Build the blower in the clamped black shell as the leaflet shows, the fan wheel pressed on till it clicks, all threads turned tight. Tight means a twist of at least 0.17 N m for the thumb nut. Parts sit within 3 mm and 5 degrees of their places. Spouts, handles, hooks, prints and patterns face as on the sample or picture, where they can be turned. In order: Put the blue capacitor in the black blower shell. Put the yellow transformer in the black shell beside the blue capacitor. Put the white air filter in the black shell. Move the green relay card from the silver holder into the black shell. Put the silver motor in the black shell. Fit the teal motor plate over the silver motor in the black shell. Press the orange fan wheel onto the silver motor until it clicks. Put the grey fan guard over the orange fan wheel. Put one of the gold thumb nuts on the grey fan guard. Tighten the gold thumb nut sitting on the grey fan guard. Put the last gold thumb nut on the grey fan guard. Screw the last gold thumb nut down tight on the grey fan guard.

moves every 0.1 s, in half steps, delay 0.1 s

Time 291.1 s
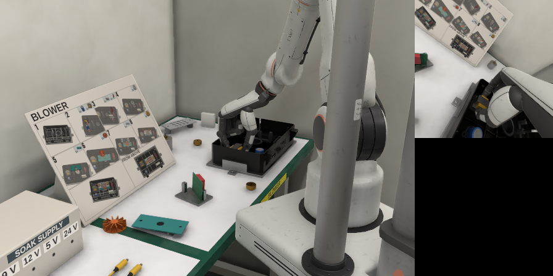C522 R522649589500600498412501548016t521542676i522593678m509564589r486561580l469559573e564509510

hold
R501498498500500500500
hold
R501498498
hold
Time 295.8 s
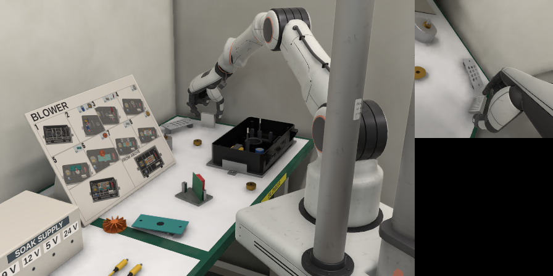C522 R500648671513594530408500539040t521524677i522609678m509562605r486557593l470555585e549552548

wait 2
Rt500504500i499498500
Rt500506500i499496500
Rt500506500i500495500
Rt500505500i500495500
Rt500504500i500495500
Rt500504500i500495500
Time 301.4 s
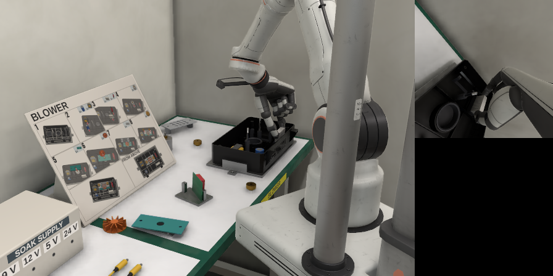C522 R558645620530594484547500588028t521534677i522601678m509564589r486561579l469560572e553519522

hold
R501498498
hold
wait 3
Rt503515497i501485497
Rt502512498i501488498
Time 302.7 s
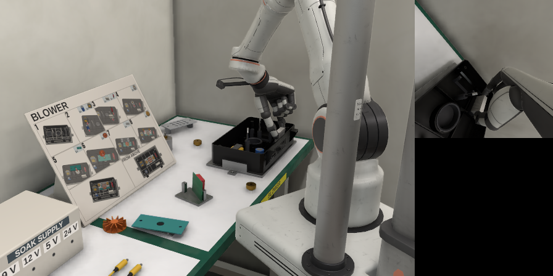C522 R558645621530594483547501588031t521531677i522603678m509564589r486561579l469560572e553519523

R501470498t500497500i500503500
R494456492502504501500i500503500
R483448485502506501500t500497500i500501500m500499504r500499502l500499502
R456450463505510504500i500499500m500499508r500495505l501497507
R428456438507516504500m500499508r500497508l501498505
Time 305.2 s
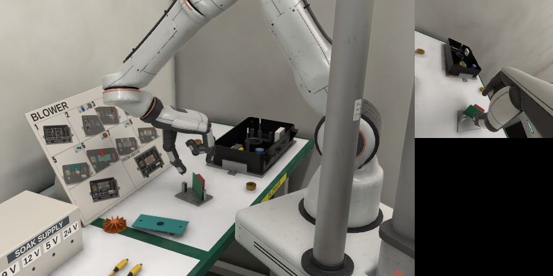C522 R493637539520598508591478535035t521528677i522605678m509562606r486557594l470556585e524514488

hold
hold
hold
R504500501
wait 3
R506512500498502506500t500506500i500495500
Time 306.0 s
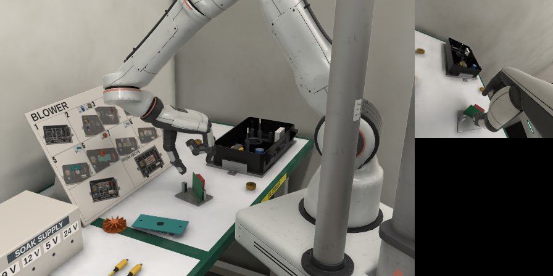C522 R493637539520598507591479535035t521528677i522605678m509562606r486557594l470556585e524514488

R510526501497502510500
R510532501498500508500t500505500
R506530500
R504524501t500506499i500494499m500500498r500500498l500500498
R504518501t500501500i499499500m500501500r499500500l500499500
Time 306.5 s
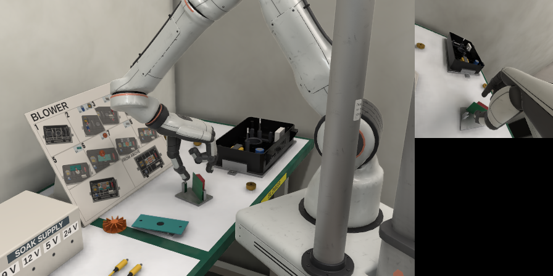C522 R494644539515599506592483535026t522534677i522600678m509562605r486557594l470556585e523515490

R504510499t500505499i500495499m500500499r500500499l500500499
Rt499498500i499500500m500500501r500500501l500500501
Rt500498500
hold
Rt500502500i500499500
Rt500504500i500496500
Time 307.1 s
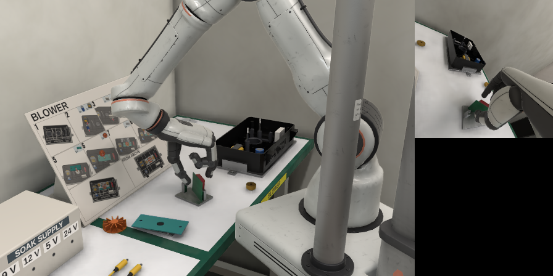C522 R494646539515599506592483535023t521535676i521598678m509561605r486557594l469556585e523516490

hold
Rt500503500i500496500
Rt500503500i500496500
Ri500496500
Rt500503500i500496500
Rt500503500i500496500
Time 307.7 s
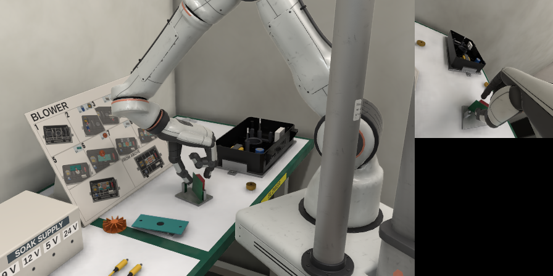C522 R494646539515599506592483535014t522541676i522592678m509561605r486557594l469556585e523516490

Rt500503500i500496500
Rt499503500i500496500
Rt499503500i500495500
Rt499503500i500495500
Rt500503500i500495500
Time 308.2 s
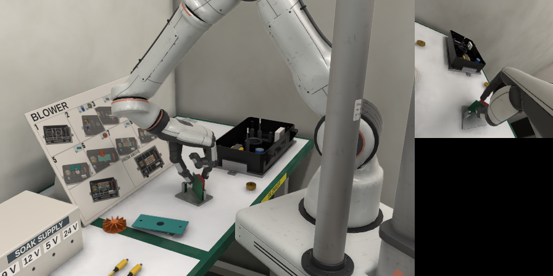C522 R494646539515599506592483535006t521546676i522585678m509562605r486557594l469556585e523516490

Rt500503500i500495500
Rt500504500i500495500
Rt500499500i500499500
Rt501505498i501494497m500500499r500500499l501500499
Rt501512496i502487495m500500495r500500496l501500496
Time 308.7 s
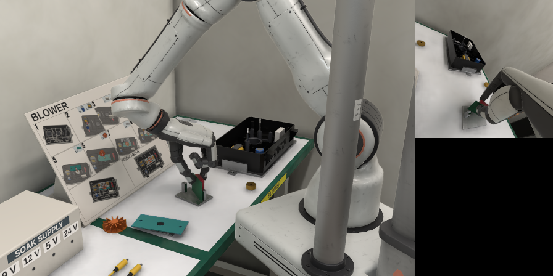C522 R494646539515599506592484535002t521548676i523580678m509562605r486557594l470556585e523516490

Rt502518495i503484494
Rm500500495r500500496l501501496
Rm500500496r500500496l501501496
Rm500500496r500500496
Rm500500496r500501496l500501497
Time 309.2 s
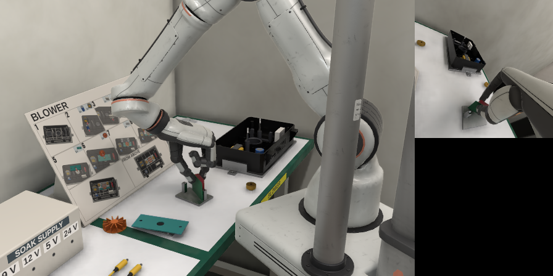C522 R494646539515599506592484535000t521550676i523579678m509562598r486557587l470557579e523516490

R502496501m500500496r500501496l500501497
R502486501m500500496r499501496l500501497
R502472501m500500496r499501496l500501497
R502460499m500501496
R503450503r500502498l500501498
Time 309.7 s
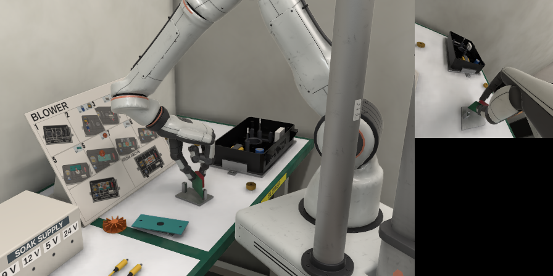C522 R494642539515599506592484535000t521550676i523579678m509562592r486558581l469558574e526514489

R502442521500496500500
R505436543500490500500
R507430571501484498500m500501499r499502499
R511430594501482498500
R518438605502482499500
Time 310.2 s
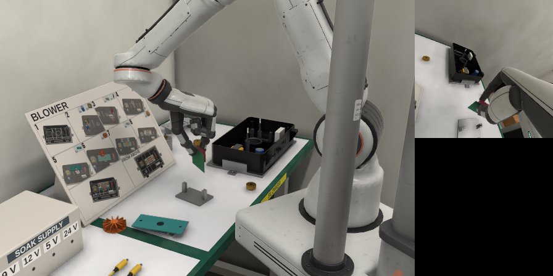C522 R495625551515599507589484543001t521550676i523579678m509564589r486560580l469559572e535509489

R526444609502480499500
R534450609503478497500
R540456609505480497500
R546460610504480499500
R551466608504478499500
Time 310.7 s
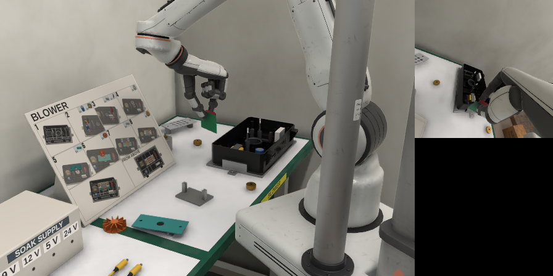C522 R503611582514599509579483559001t521550676i523579678m509564589r485561579l469559572e543507494

R560474606504480499500
R566480606504480499500
R571488601504480499500
R578496599506480500500
R582510593506480500500
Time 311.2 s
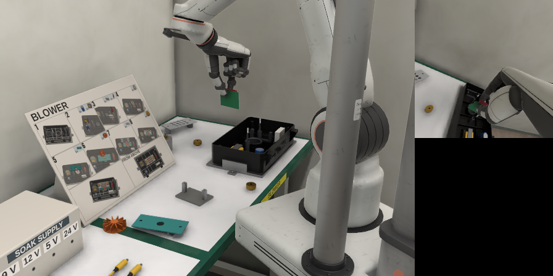C522 R520606611513598512566482573001t521550676i523579678m509564589r485561580l469559572e550507499

R584526586504480499500
R580548576504480499500
R573566566506482500500
R556582545504486499500
R535586524504490501500
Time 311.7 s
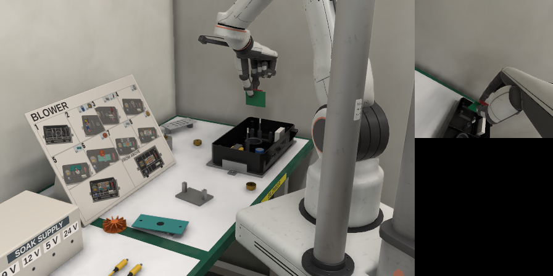C522 R541618633511598515552481584001t521550676i523579678m509564589r485561580l469559572e554511510

R516570511504494501500
R506552502504496501500
R499538496t503516495i502486495
R499528496
R499516498
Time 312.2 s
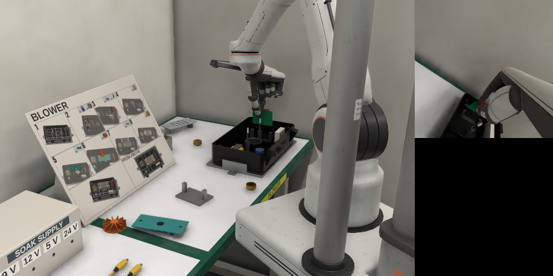C522 R545634635510598517548480586001t522550676i523579678m509564589r485561580l469559572e553514516

hold
R501498498
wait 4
R499498498
hold
R501498498
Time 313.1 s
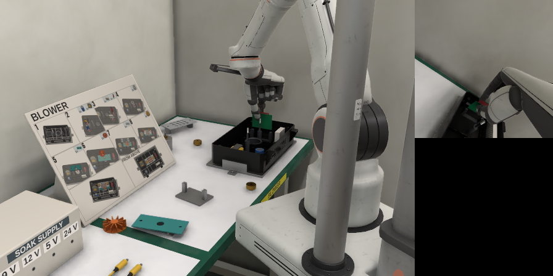C522 R544635635510598518548480586001t522550676i523579678m509564589r485561580l469559572e553515517

hold
hold
R502500499496500501500
R504504501491502504500
R506508502488502505500
R504508501
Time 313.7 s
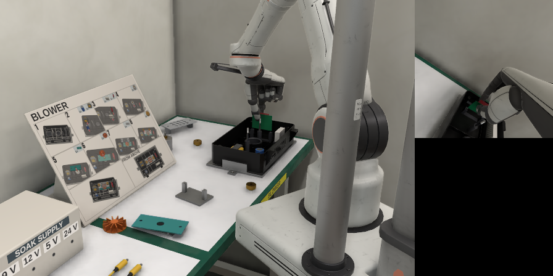C522 R545636635508599512549486586001t522550676i523579678m509564589r485561580l469559572e554516518

R502508499
R501508498
R501510496
R503512497
R505514497
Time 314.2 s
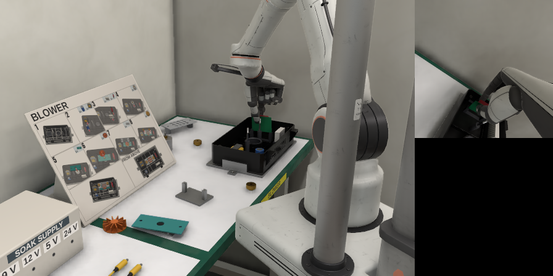C522 R544638636507599511549486586001t522550676i523579678m509564589r485561580l469559572e553516519

R505496497
R505492495
hold
hold
hold
hold
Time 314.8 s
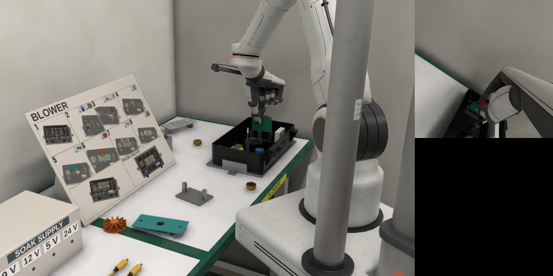C522 R545638635508599511549487586001t523550676i523579678m509564589r485561580l469559572e553516519

R503502497
R503506497
R503510497
R503514497
R505516497
R505518495
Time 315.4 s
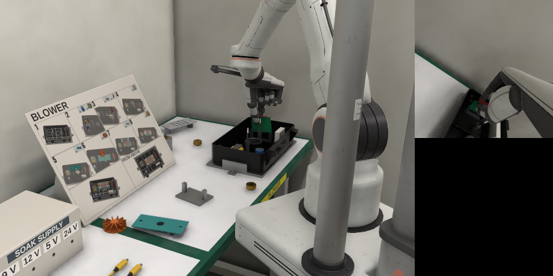C522 R545641635508599511549487586000t523550676i523579678m509564589r485561580l469559572e553517520

R502512499
R501508498
R501508498
R501510498
R501510498
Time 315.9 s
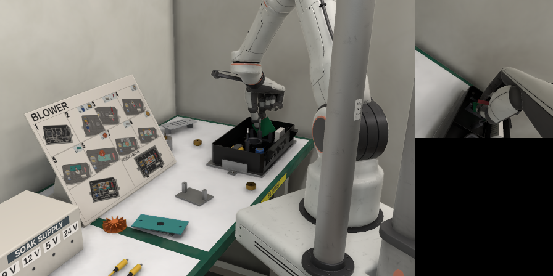C522 R545643635508599511549486586000t523550676i523580678m509564589r485561580l469559572e553518522

R501512498499500502500
R501518498
R501518496
R501510498t500515495
hold
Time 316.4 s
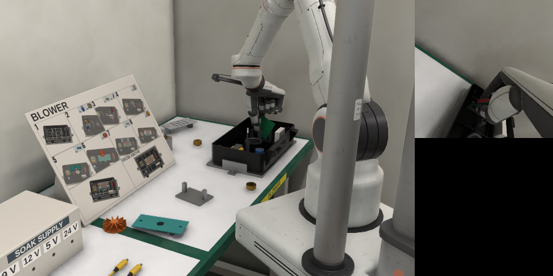C522 R545646635507599511549487586000t522550676i523580678m509564589r485561580l469559572e552519523

hold
R501486498
R498474499
R496462501
R493456502
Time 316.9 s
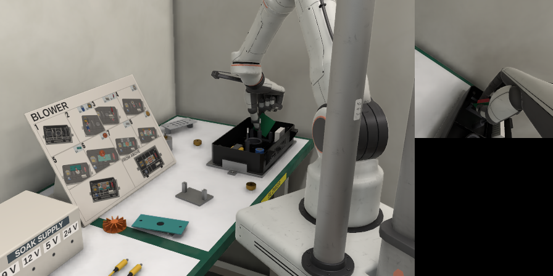C522 R544642635507599511549487586000t522550676i523580678m509564589r485561580l469559572e553518521

R488448505
R483448508
R471458515
R459470522
R454484523
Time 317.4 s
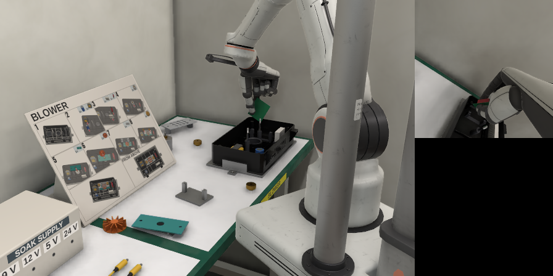C522 R536630640507599511549487586000t522550676i523580678m509564589r485561580l469559572e551517519

R457492521
R462496518
R469494516
R478496512
R483496508502500501500
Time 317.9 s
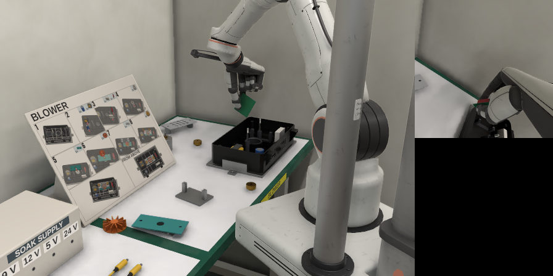C522 R527629644507599511549487586000t522550676i523580678m509564589r485561580l469559572e547521523

hold
hold
hold
R498506501
R495512503
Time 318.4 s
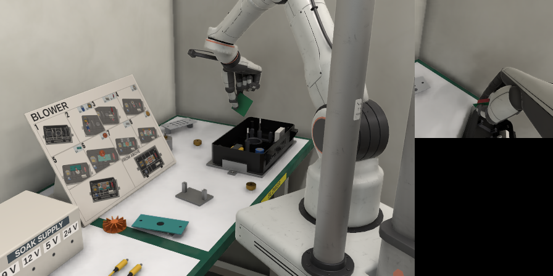C522 R526629645507599511549487586000t522550676i523580678m509564589r485561580l469559572e546521524

R493518502
R495520503
R502512499
R510500493
R518490488
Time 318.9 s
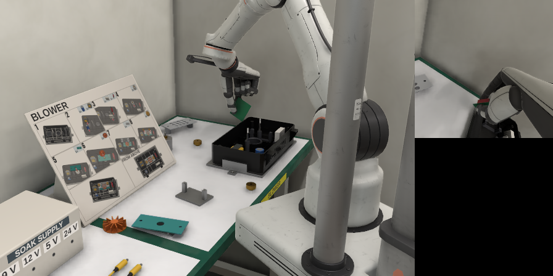C522 R526633645507599511549487586000t522550676i523580678m509564589r485561580l469559572e545523525

R520486489
R522488488
R522492488
R523494486
R525498486498500499500
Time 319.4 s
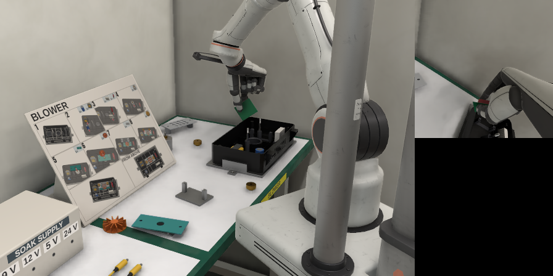C522 R531631642507599511549487586000t522550676i523580678m509564589r485561580l469559572e549519522

R522498488
R522500488
R518500488
R513496491
R507494496
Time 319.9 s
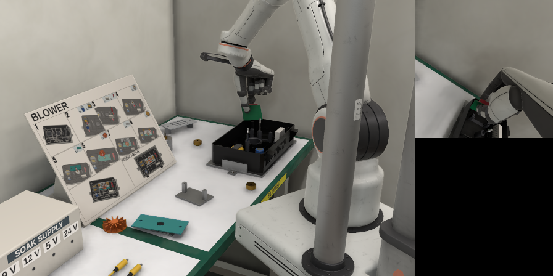C522 R536630640507599511549487586000t521550676i523580678m509564589r485561580l469559572e551517519

hold
hold
hold
R510502493501500504500
R520504489502502509500
R529504485501502511500
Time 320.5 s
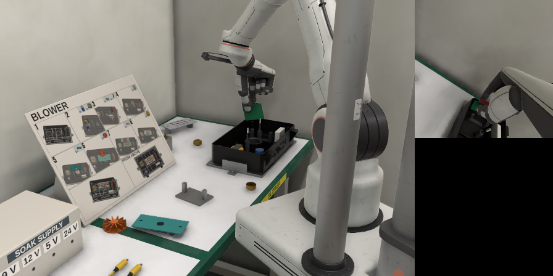C522 R538631639505599511550488586000t521550676i523580678m509564589r485561580l469559572e553516518

R530506483501502513500
R525512486503502511500
R520516489504500509500
R513516491
R510514494501500504500
